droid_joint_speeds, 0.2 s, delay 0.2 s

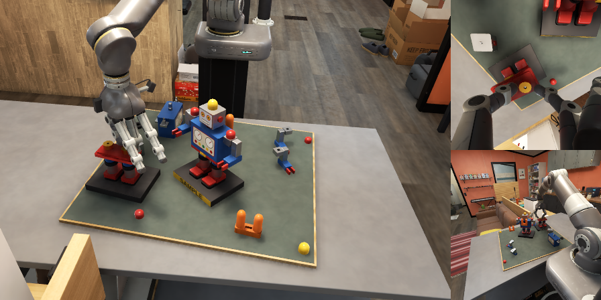R joints 15 51 -7 62 -16 78 -88, 727 -223 166, 0 0 -100, 71 70 0, 32, tips 0 -29 175, 30 124 157, 0 27 178, -30 125 157. Torso joints 788. Base. Camera 1499 43 752, -80 -1 -60, -4 100 5

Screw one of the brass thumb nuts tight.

[0.21, 0.02, 0.39, -0.01, -0.34, -0.01, -1.71, 0.79, 0.000, 0.000, 0.000, 0.000, 0.000, 0.000, 0.000, 0.000, 0.000, 0.000, 0.000, 0.000, 0.000, 0.000, 0.000, 0.00]
